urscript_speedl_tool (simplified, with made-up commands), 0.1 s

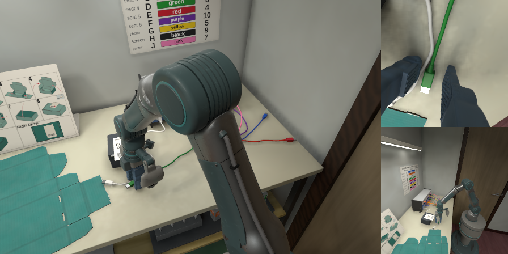R -192 710 505, -5 99 -11, 63 -5 -77, 33. Base. Camera 724, -1 67 75, 100 2 0

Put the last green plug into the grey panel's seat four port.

speedl(in_tool([0.000, 0.000, 0.000, 0.00, 0.00, 0.00]), a=5)
rq_move(189)
set_base([0.000, 0.000, 0.00])
